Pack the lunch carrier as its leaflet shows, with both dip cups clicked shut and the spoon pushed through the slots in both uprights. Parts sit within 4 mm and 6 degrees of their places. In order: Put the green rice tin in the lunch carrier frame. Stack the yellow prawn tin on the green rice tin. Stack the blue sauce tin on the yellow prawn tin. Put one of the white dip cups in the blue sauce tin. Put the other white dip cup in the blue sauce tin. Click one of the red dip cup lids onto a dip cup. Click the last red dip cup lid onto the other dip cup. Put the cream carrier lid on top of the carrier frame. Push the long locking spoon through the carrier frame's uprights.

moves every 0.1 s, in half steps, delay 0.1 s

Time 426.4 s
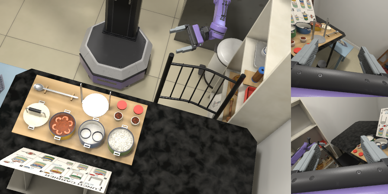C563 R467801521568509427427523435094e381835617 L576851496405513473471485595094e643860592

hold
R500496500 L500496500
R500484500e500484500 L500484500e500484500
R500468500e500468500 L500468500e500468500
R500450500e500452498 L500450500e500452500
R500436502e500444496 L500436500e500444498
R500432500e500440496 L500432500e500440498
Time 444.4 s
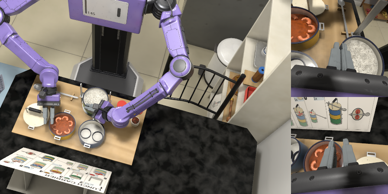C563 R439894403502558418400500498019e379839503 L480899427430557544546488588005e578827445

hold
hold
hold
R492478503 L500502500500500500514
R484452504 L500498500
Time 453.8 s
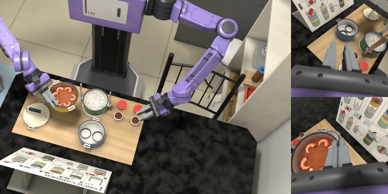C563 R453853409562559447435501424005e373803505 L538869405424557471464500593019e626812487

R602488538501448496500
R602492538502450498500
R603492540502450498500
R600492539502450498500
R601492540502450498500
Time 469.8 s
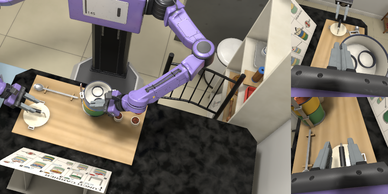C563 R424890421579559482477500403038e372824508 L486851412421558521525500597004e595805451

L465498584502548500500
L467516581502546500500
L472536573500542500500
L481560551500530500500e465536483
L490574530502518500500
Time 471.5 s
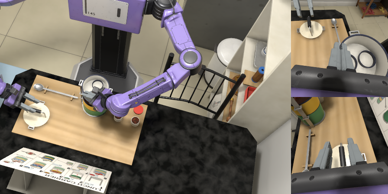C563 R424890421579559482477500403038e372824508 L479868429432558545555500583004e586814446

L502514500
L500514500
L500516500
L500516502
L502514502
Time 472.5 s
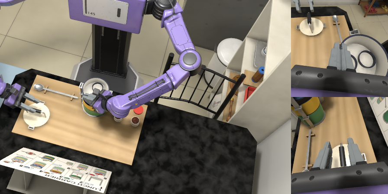C563 R424890421579559482477500403038e372824508 L479874429431558544554501584004e585817446

L500514500
L502514500
L500512500
L500508500
hold
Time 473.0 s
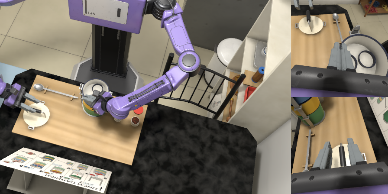C563 R424890421579559482477500403038e372824508 L479877429431558544554501584004e585819446

hold
hold
hold
L500502502500500500515
hold
hold
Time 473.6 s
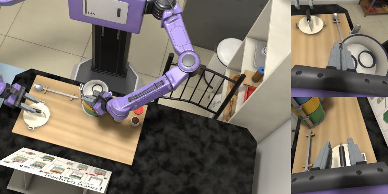C563 R424890421579559482477500403038e372824508 L479878429431558544554501584019e585819446

hold
L500494500
L500470498500496500500
L500446498500492500500
L499426496502478498500
L501424496501466494500
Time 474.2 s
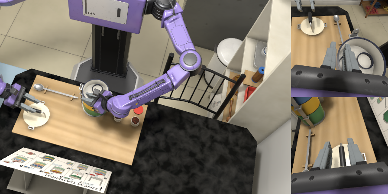C563 R424890421579559482477500403038e372824508 L479871428429558541551501586019e587815447

L511428492501458494500e552442525
L527440490501454492500e561448534
L555460486503452494500
L581480485503452494500
L601496484503452494500
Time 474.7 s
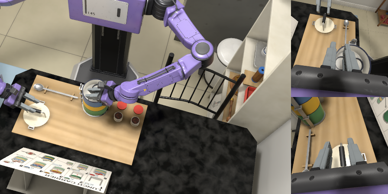C563 R424890421579558482477501403038e372824508 L486861426423562518521498598019e600805454

L611502485503452494537
L615506484503452494500e589490587
L615508484501452492500e586502593
L617510484501452492500
L613514484503450492500
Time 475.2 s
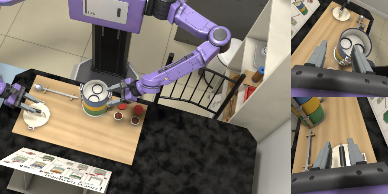C563 R424890421579559482477500403038e372824508 L509862423425565493488497599056e617803472

L601522486503450492500
L578530491503454494500
L540532498503466495500e515490532
L524532499501476496500e492440503
L514528496501482496500e469392478
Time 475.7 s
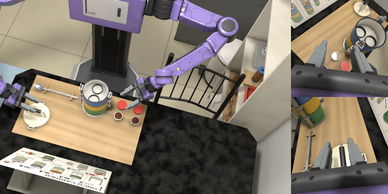C563 R425890421579559482477500403038e372824508 L522867422431568474461495592056e624804483

L517526494501482494500e451370470
L518526496501482494500e433362465
L518526498499482496500e412366460
L510528499499482496500e378362450
L502536500499480496500e333366434
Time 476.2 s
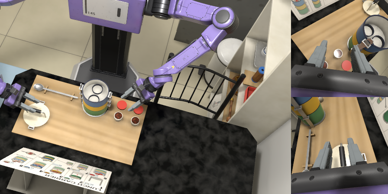C563 R424890421579559482477500403038e372824508 L524872421437570467450496587056e611778476

L494546499501476496500e318394428
L490552499499476496500e331438431
L486564502499470494500e351482430
L480582505499464494500e362520424
L479596507501458492500e362546420
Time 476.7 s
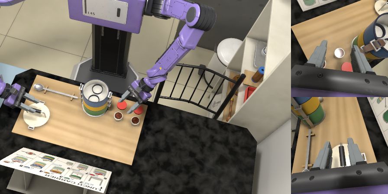C563 R424890421579559482477500403038e372824508 L522883421446572456435497576056e579766461

L477602507501456492500e361562427
L479590509501460492500e377564442
L481572509501468494500e404556461
L487548508501478496500e438540476
Le466522489
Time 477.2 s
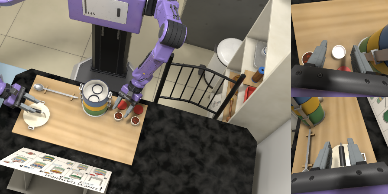C563 R424890421579559482477500403038e372824508 L518900423461574445418500558056e557777450

hold
hold
hold
hold
L500516502
L500532502
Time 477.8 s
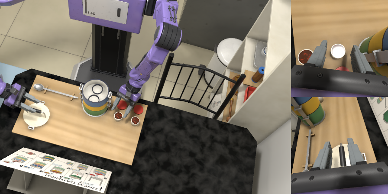C563 R424890421579559482477500403038e372824508 L518901423463575445417500556056e555778449

L500544500
L500548500e489550481
L500542500e490542485
L500532502e492534489
L500518502e495520493
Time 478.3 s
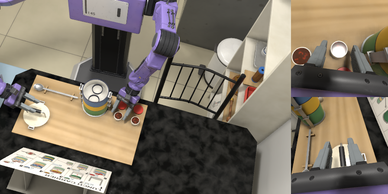C563 R424890421579559482477500403038e372824508 L518909423463575445417500556056e554787446

Le497510496
hold
L500502500
L500500500500500500482
hold
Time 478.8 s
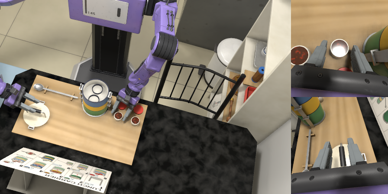C563 R424890421579559482477500403038e372824508 L518911423463575445417500556056e553788445

hold
hold
L500496500
L500478500
L500452500
L500418500e515420536
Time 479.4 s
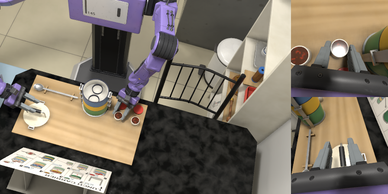C563 R424890421579559482477500403038e372824508 L518910423463575445417500556040e554785446

L500390500e522394554
L500372500e530380573
L500362500e555380587
L500360498e560386601
L495360497e560396611
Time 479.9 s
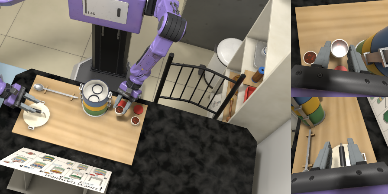C563 R424890421579558482477501403038e372824508 L518887423463575445417500556040e562763460

L481364495498496502500e534408614
L461374495498492502500e501420611
L431404514500482500500e445438597
L408438533500472500500e400456579
L389474546500466500500e374480554
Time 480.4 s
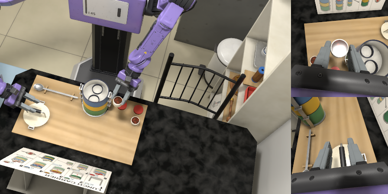C563 R425890421579559482477500403038e372824508 L511862423466574442414500551040e559747481

L384500549500462500500e374504526
L393530543500464500500e389528487
L412556536502466500500e407550452
L445570524502476502500e436560430
L472570514502484502500e462560429
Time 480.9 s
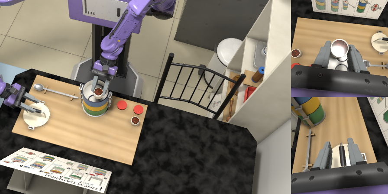C563 R424890421579559482477500403038e372824508 L490865431481574435404501528040e537752479

L491550505e482542446
Le492524471
hold
hold
hold
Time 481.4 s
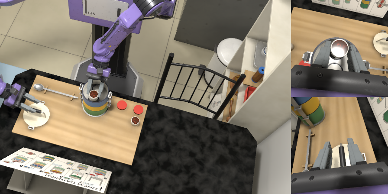C563 R424890421579559482477500403038e372824508 L488873432484574435403500524040e535758472

hold
hold
hold
L502500500
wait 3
L500516500
L500532502
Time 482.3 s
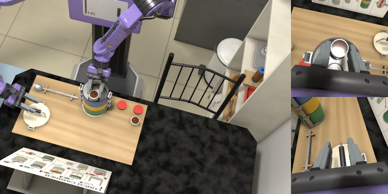C563 R424890421579559482477500403038e372824508 L488873432484574435403500524040e535758472

L500540502
L498540500e486534472
L500534500e492532471
L500530502e498530470
Le501520478
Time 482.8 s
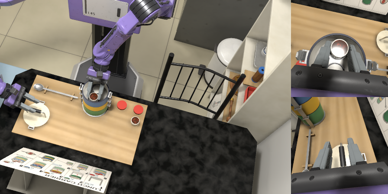C563 R424890421579559482477500403038e372824508 L488881432484574435403500524040e532764466

L500510500
hold
hold
hold
L500500500
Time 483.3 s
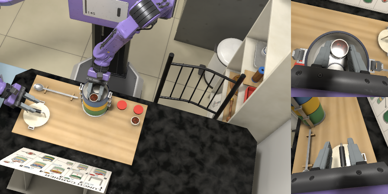C563 R424890421579559482477500403038e372824508 L488882432484574435403500524040e532765465

hold
hold
hold
L500500500500500500506
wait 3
L500498500
L500480500
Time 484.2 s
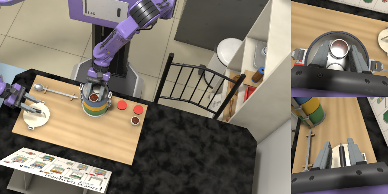C563 R424890421579559482477500403038e372824508 L488882432484574435403500524046e532765465

L502456500502500500500
L504424499508500497500
L512402500517500494500
L537412491525500494500e603436540
L570444478527500494500
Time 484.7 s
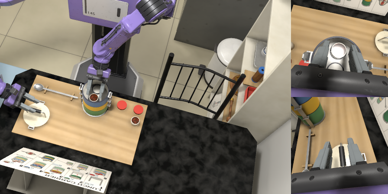C563 R424890421579558482477500403038e372824508 L489870432486578439403501524046e544755470

L600482464527500494500
L615508456525500494510
L623522453523500495500
L627526452522500495500e590510494
L627528454522500495500e582514497
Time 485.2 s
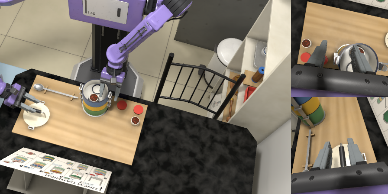C563 R424890421579559482477500403038e372824508 L509868424489588454403500524056e565754470

L625530454522500495500
L617544457522500495500
L606560461523500493500
L581582473521500493500
L554598484521500493500
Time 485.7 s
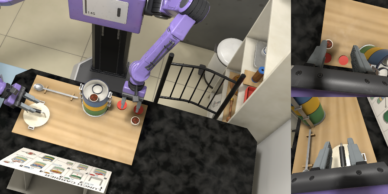C563 R424890421579559482477500403038e372824508 L532876416492594468403499524056e579761466

L529608494519500493500
L514610500517500494500e475570435
L505598503516500496500e472564443
L503580504512500496500
L501552504508500499500
